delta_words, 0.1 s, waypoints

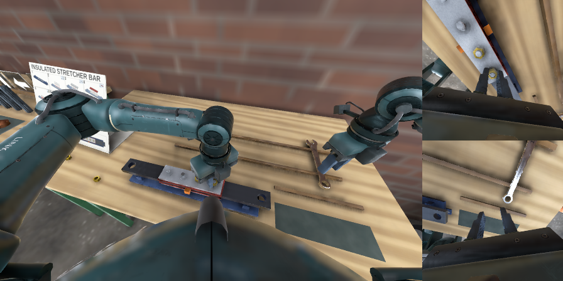R 330 332 220, 0 100 0, 97 0 25, 34. L 9 381 203, 0 100 0, 85 1 53, 18. Base. Head 0 46. Camera 459, 0 72 70, 100 0 0

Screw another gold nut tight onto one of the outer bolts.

R right 0 tipaway 0 L up 1 cw 34 close 18 B501500500 E503499
